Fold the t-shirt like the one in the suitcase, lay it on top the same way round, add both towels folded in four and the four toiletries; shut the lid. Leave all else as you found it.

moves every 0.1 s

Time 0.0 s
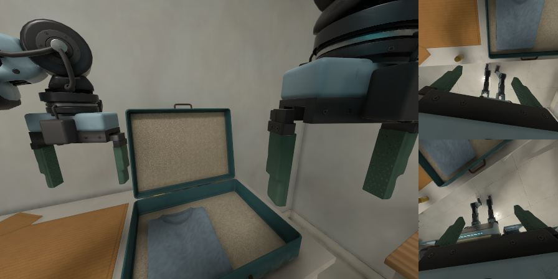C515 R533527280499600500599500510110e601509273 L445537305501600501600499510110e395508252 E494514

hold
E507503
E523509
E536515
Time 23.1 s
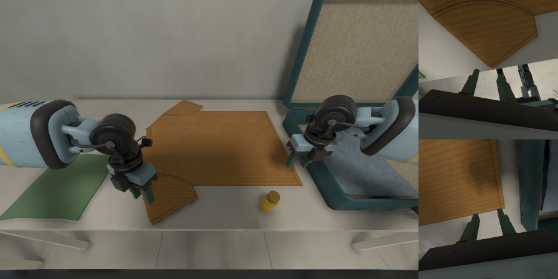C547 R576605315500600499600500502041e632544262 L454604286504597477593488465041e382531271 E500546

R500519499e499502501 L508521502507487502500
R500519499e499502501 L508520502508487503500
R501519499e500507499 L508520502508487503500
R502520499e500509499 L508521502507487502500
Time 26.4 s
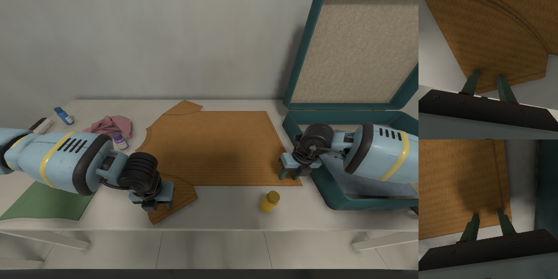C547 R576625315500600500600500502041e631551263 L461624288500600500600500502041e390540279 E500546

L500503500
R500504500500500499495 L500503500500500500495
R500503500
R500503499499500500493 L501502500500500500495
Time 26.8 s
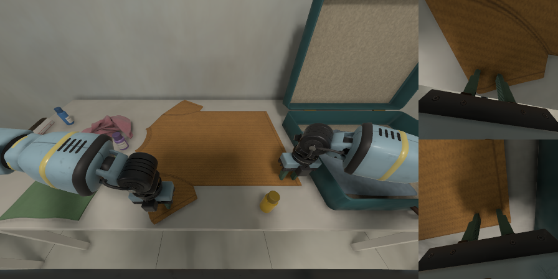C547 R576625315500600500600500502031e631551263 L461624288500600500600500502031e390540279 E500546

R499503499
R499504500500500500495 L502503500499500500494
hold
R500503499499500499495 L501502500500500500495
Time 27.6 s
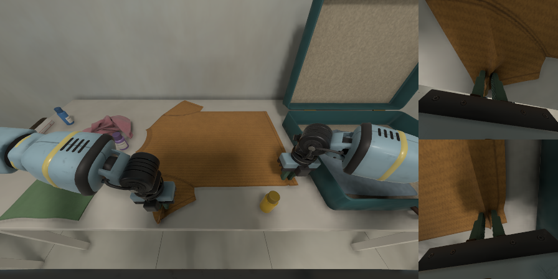C547 R575625315500600500600500502011e631551264 L462624288500600500600500502011e391541280 E500546

L501503500
R499504500499500500497 L501502500499500500497
L502503500
L501503500500500500495
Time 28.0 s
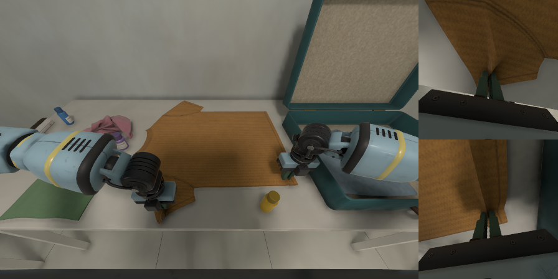C547 R575625315500600500600500502007e630552264 L463624288500600500600500502004e391541280 E500546

R499503499 L501502500
hold
R499504500 L501503501
hold
L500502500
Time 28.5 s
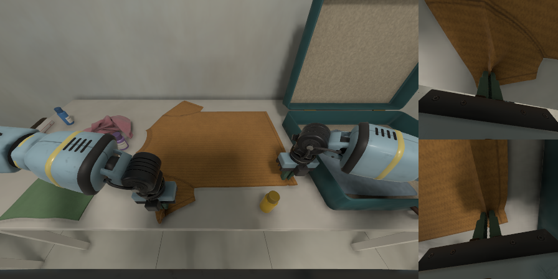C547 R574625315500600499600500502007e630552264 L463624288500600500600500502004e392541281 E500546

R500503499 L500502500
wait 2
R500501500500500500500 L500497501
R500498501 L500492503
R499493502 L501485506
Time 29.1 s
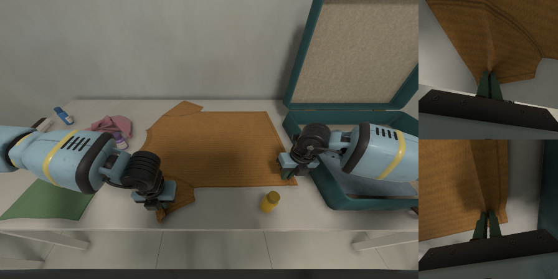C547 R574625315500600500600500502007e630551264 L463622288500600500600500502004e391540280 E500546

R499490502 L501479508
R499489503 L500478509
R499489504 L500479510500499500500
R499490505 L500480511
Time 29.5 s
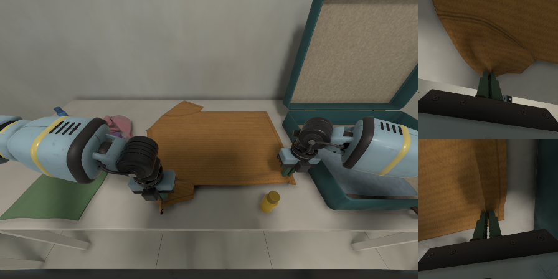C547 R574621316500600500600500502007e630550265 L463615292500600500600500502004e391535279 E500546

R500491505 L500480513501500500500
R500492505 L500481514
R500492506501500500500 L500482516502500501500e503487500
R499492507 L500483517
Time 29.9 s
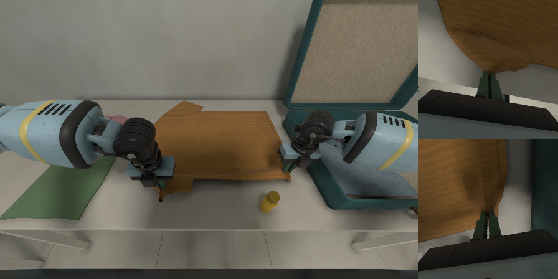C547 R574617318500600500600500502007e629549266 L463605298500600502600500503004e391531279 E500546

R500493507 L500483519502500500500
R500494507 L499486519502500500500
R500494508 L499487519502500500500
R500495508 L500488520502500500500
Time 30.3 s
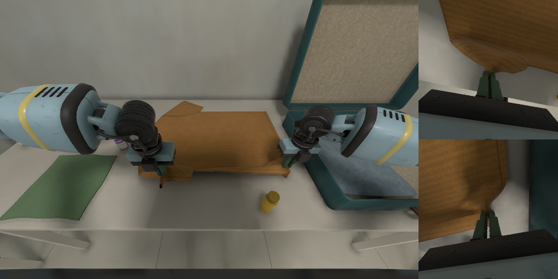C547 R573614322500600500600500502007e628548267 L463599306500600504600500502004e392528279 E500546

R500495508 L500489521502500500500
R500495509 L500491521502500500500
R500496510 L499491522
R500496510 L499492522501500500500
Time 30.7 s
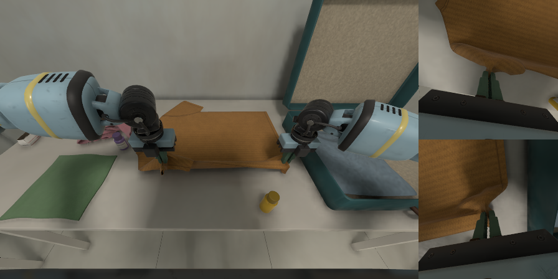C547 R573612326500600500600500502007e626547269 L463594316500600507600500503004e394527280 E500546

R500496510 L500493523502500500500e509494504
R500497510 L500494524e509494504
R500497511 L500494524502500500500e507499504
R500498509 L499497520e506502504
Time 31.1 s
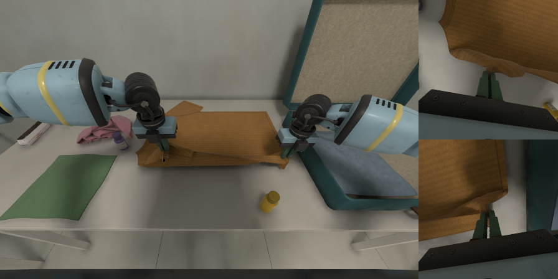C547 R573610330500600500600500502007e624547272 L462591325500600509600500503004e397525282 E500546

R499498507500500500500 L500498515
R500500503 L500499507501500500500
L500499502
hold
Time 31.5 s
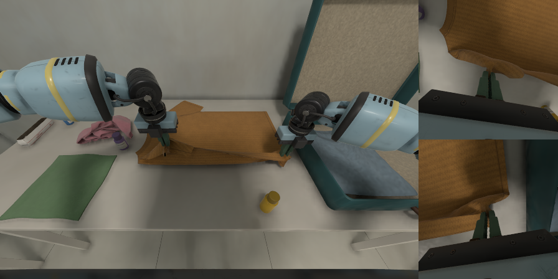C547 R573610332500600500600500502007e623547273 L462590329500600510600500503004e398525282 E500546

hold
R500500503 L500501506
R500501505 L500502513501500500500
R500501508 L500503520
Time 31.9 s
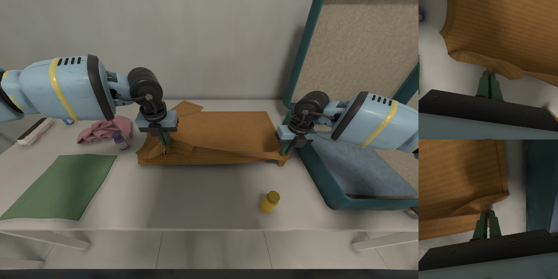C547 R573610333500600500600500502007e622547273 L462591332500599510600500503004e399526283 E500546

R501501510 L500504524502500500500
R501501511 L500506526502500501500
R501502510 L499507526503500501500
R500502510 L499508525503500500500
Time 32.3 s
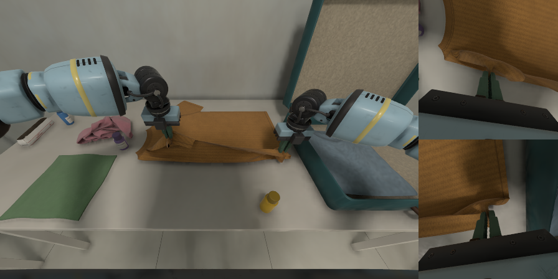C547 R574610337500600500600500502007e620547275 L462593341499599512600500502004e404528286 E500546

R500502510 L499508524
R501502509 L500509523502500500500
R501503509 L500510522503500500500
R501503509 L500511522503500500500
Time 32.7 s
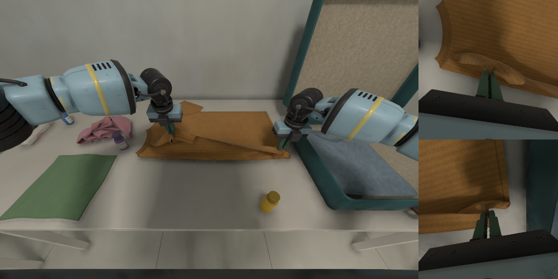C547 R574611341500600500600500502007e617548278 L462597352500599515600500502004e409532289 E500546

R501503509 L500512521503500500500
R501504508 L500515521
R501506508 L500517520502500500500
R501507508 L500518519503500500500
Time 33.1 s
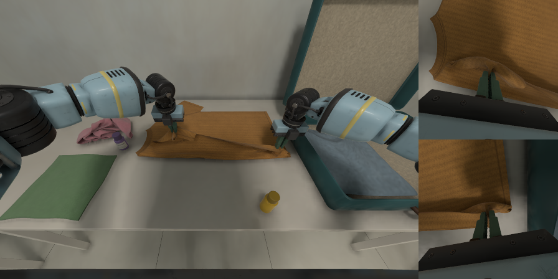C547 R574613345500600500600500502007e614549280 L462603362500598519600500503004e415537291 E500546

R501507508500500500500 L499519518
R501508507 L499519517503500500500
R501509507 L500520516
R502509507 L500520515502500501500
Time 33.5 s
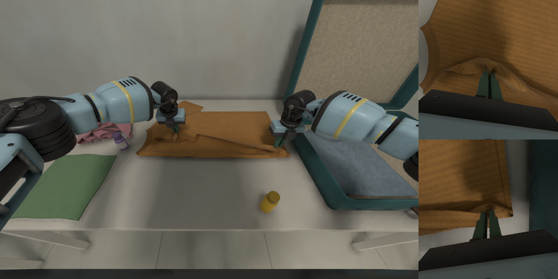C547 R574616348500600500600500502007e612550281 L461610368500598522600500502004e421544293 E500546

R502509506 L500521514502500501500
R501509504 L500517511502500500500
R501507503 L500512507
L499506504501500500500
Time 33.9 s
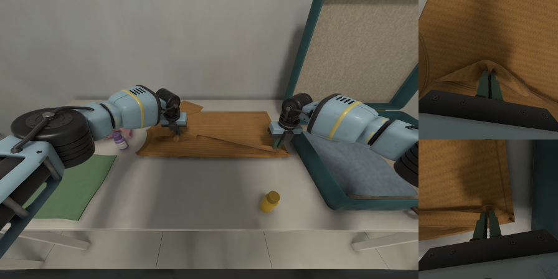C547 R575620350500600500600500502007e610552282 L461619374499597524600500502004e427549294 E500546

hold
hold
hold
R500498499 L500496498
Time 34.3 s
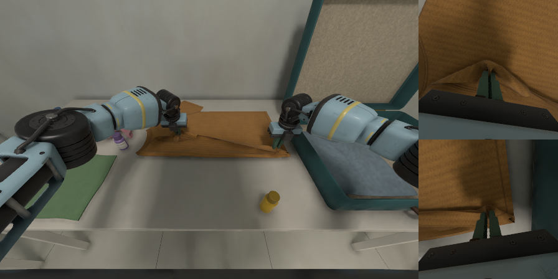C547 R575620350500600500600500502007e610552282 L461619374499597525600500502004e427549294 E500546

R499496498 L501490495499500500500
R499492497 L501483491
R498490495 L501479489498500500500
R498489494 L501478487e489481499
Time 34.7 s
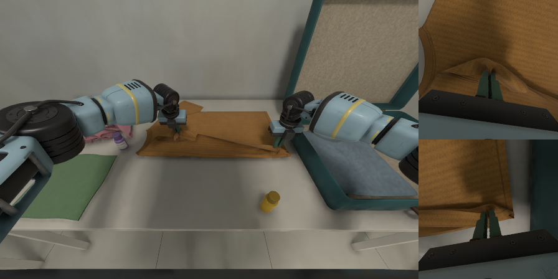C547 R574617349500600500600500502007e611551282 L462612370499597523600500502004e423545293 E500546

R498490494 L502478486498500500500
R498491494e505492497 L502479484498500500500
R498492493 L502480484497500500500
R498492492 L502481483497500500500
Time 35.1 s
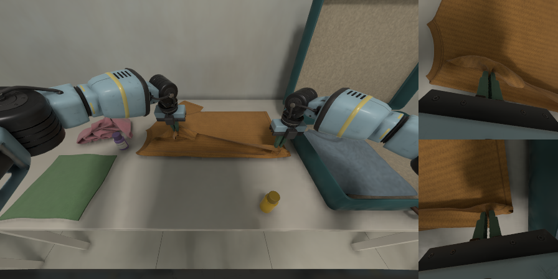C547 R573613346500600500600500502007e613548280 L463603363499598520600500502004e418537292 E500546

R498492492 L502481483497500500500
R498492492 L502482481
R499493491 L502482480498500500500
R499493490 L501484479497500500500
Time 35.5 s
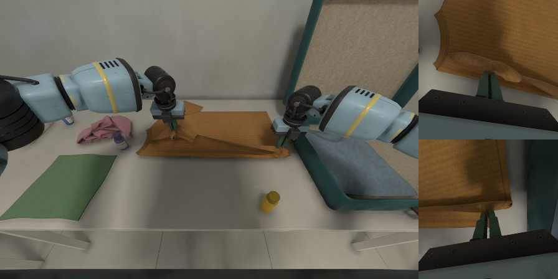C547 R573610342500600500600500502007e616547279 L464595355499599517600500502004e413532290 E500546

R499494490 L501485479497500500500
R499495490 L502487479497500500500
R499496490 L502488478
R498497489 L501490477498500500500
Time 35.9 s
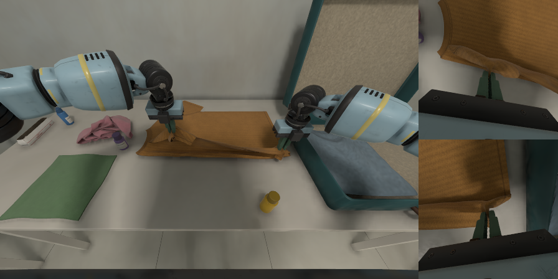C547 R572608338500600500600500502007e619546276 L465590346499599514600500502004e408528288 E500546

R499497488 L500491477498500500500
R499498488 L500492476497500500500
R499498488 L501493475e490491493
R500499487 L501494475498500500500e490491493
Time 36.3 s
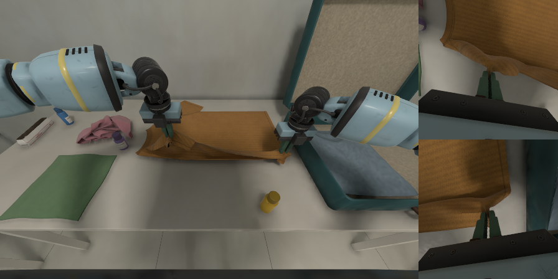C547 R572607333500600500600500502007e622545274 L465587336499599511600500502004e403525285 E500546

R500499487 L500495475498500500500e489494493
R499500490 L500495479498500500500e492497495
R499501492 L499499484498500500500e494497496
R500500496 L499500492e498497498
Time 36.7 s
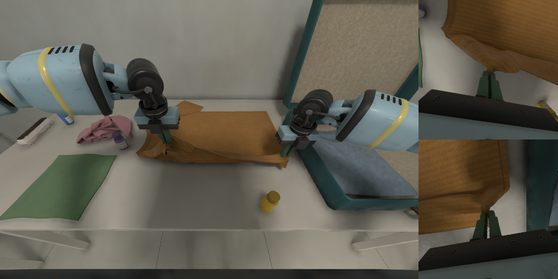C547 R572606328500600500600500502007e624545271 L465585327500600509600500502004e400523283 E500546

L500499498e499498499
Le499502500
hold
hold
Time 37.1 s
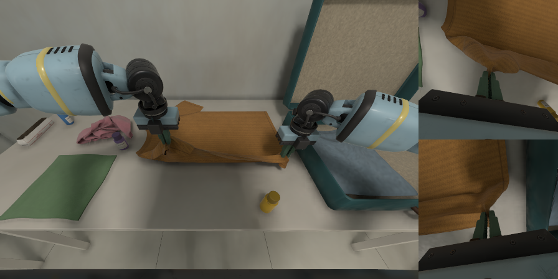C547 R572606328500600500600500502007e624545271 L465585327500600508600500502004e399523282 E500546

R500501500 L499503501
R500505501 L498508501
R500509502 L497515502
R500512503 L496521504
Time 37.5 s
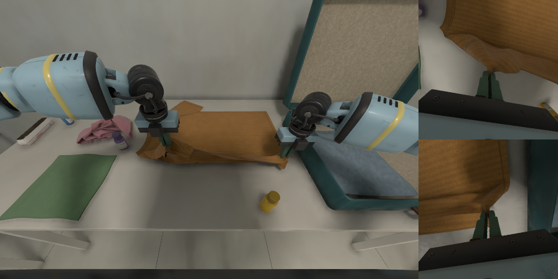C547 R572609329500600500600500502007e624546272 L464590328499600508600500502004e399524283 E500546

R500512504 L495523506
R499511505 L495521507500499500500
R499509506 L496518509
R500507506 L498516513
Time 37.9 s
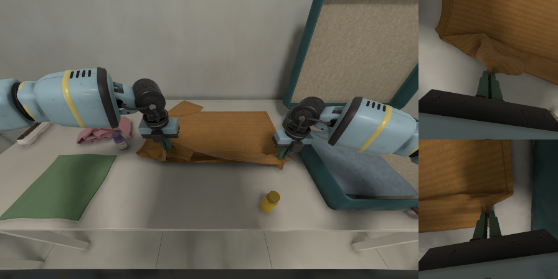C547 R571613331500600500600500502007e622548273 L462598331499600508600500503004e399529284 E500546

R501505507 L499514517
R500505508500499500500 L500513520501500500500
R500505509500499500495 L501513523
R500504509 L501512524
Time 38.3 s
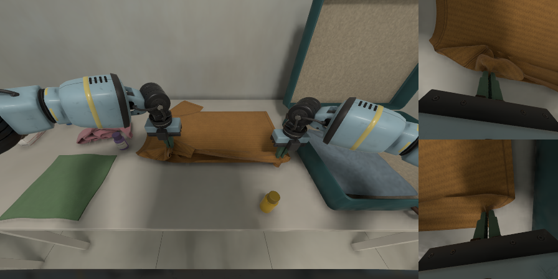C547 R572616334500600500600500503004e620549275 L462604340499600508600500503004e403534287 E500546

R501504509 L501512524501500500500e515506507
R500504508 L501513523
R500505508 L500514521502501500500
R501505509 L499514520
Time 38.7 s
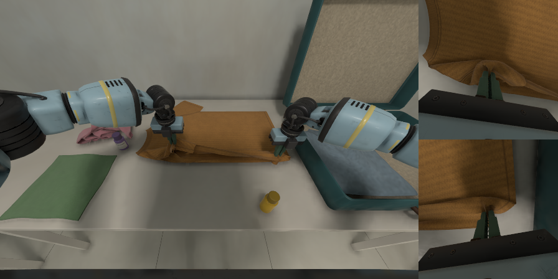C547 R572618338500600500600500503004e618550277 L462610350499599510600500502004e410537290 E500546

R500504509 L500514520
R500504509 L500514520
R501505509 L500515519501499500500
R501505509 L500515519
